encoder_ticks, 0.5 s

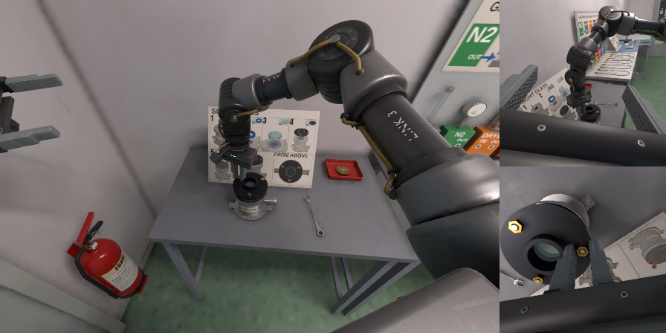R joints 108 11 -130 81 -57 23 -150, 602 -160 139, 0 0 -100, 76 65 0, 18. L joints 64 41 -23 93 -63 41 -131, 555 180 476, 0 -100 4, -94 -1 -34, 110. Torso joints 760. Base. Camera 129 -28 641, 69 -25 -68, -34 -94 0
3278,2170,574,2964,1402,2310,337,18,2779,2520,1787,3101,1337,2517,555,110,760,0,0,2048

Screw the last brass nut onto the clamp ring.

3277,2170,574,2963,1402,2311,336,9,2779,2520,1787,3100,1337,2518,555,110,760,0,0,2048
